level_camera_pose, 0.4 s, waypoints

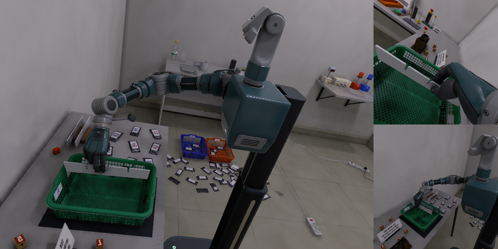R -174 640 712, 7 99 -12, 2 -12 -99, 0, tips 15 39 124, 23 54 125, 6 54 125, -10 42 56, -22 42 51. Base. Camera 784, 10 49 87, 98 -21 0
R456660428507599488502488401000t500500500i500500500m500500500r500500500l500500500 B500500500

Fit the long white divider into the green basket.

R457672427507599488504488401000t500510497i499494498m500495498l500500499
